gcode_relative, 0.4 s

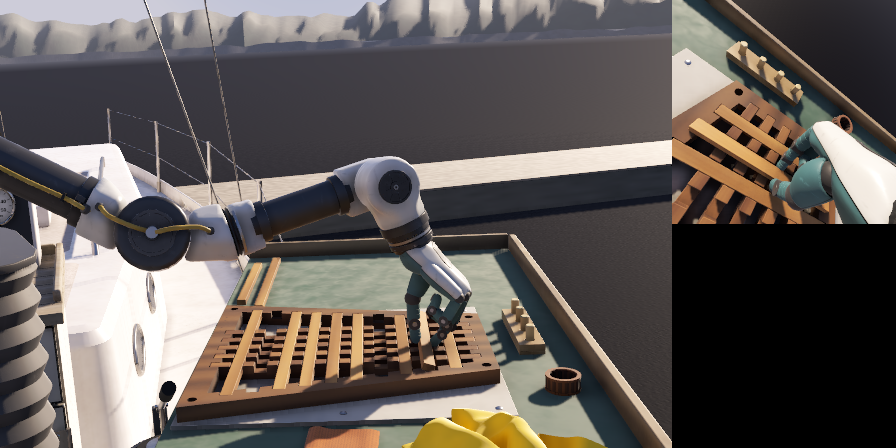R 584 -477 39, -22 17 -96, 80 -53 -27, 4, tips 16 32 125, 16 59 126, 7 45 63, -10 43 56, -21 41 52. Base. Camera -74 -1391 448, 48 85 -21, 86 -50 -5

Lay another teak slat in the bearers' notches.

G91 G1 X1.1 Y-1.2 Z-3.2 A-4.3 B-6.5 C0.4 S0.3
